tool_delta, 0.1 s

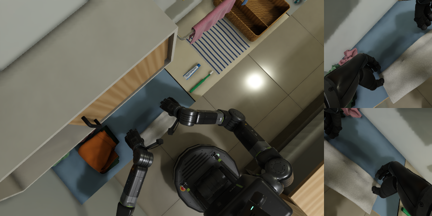R 35 1144 126, 3 100 -3, -77 4 64, 29, tips 15 25 124, 21 69 126, 4 69 126, -13 69 122, -28 71 109. L -122 1145 -18, 2 100 -4, 57 -4 -82, 30, tips 15 -25 124, 21 -69 125, 4 -69 126, -12 -70 122, -27 -72 109. Base. Camera 1179, 0 99 12, 100 0 0

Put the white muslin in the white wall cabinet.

R501500493492500500503t500498500i500500500m500502500r500502500l500501500 L500500493508500500503t500501500i500500500m500500500r500498500l500500500 B500500500
